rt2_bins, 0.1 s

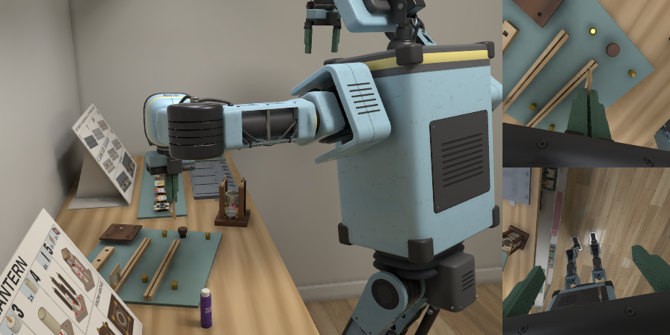R 417 -113 491, 0 0 -100, 0 -100 0, 110. L 317 493 151, 1 1 -100, -19 -98 -1, 1. Base. Camera -634 963 578, 76 -57 -31, -60 -80 1

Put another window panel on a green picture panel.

0 128 128 128 128 128 128 0 133 115 131 129 128 143 254 128 128 128
